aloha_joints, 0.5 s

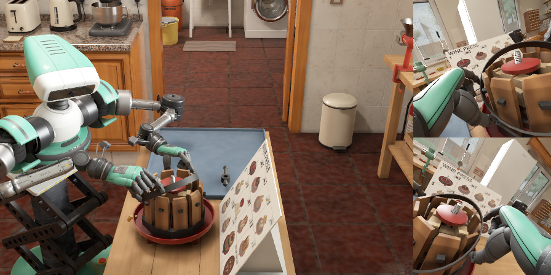R joints 99 68 -72 122 48 -45 58, 615 -148 181, 47 29 -84, 83 18 53, 51, tips 15 2 124, 15 92 125, 6 43 75, -10 40 66, -21 39 59. L joints 93 46 -78 125 13 -72 99, 605 42 129, 56 -31 -76, -83 -18 -53, 52, tips 15 -1 124, 15 -92 125, 6 -44 74, -10 -40 66, -21 -39 60. Torso joints 127. Base. Camera 1422 -1146 1030, -46 76 -46, 86 52 0
[1.627, 0.800, -1.368, 2.180, 0.233, -1.264, 1.730, 0.54, 0.015, -0.001, 0.124, 0.015, -0.092, 0.125, 0.006, -0.044, 0.074, -0.010, -0.040, 0.066, -0.021, -0.039, 0.060, 1.736, 1.179, -1.252, 2.126, 0.838, -0.791, 1.010, 0.53, 0.015, 0.002, 0.124, 0.015, 0.092, 0.125, 0.006, 0.043, 0.075, -0.010, 0.040, 0.066, -0.021, 0.039, 0.059, 0.127, 0.000, 0.000, 0.000]

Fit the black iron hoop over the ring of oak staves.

[1.655, 0.768, -1.384, 2.166, 0.242, -1.282, 1.739, 0.53, 0.015, -0.001, 0.124, 0.015, -0.092, 0.125, 0.006, -0.044, 0.075, -0.010, -0.041, 0.066, -0.021, -0.039, 0.060, 1.733, 1.155, -1.251, 2.129, 0.812, -0.810, 1.034, 0.53, 0.015, 0.002, 0.124, 0.016, 0.091, 0.126, 0.006, 0.044, 0.074, -0.010, 0.040, 0.066, -0.021, 0.039, 0.059, 0.126, 0.000, 0.000, 0.000]
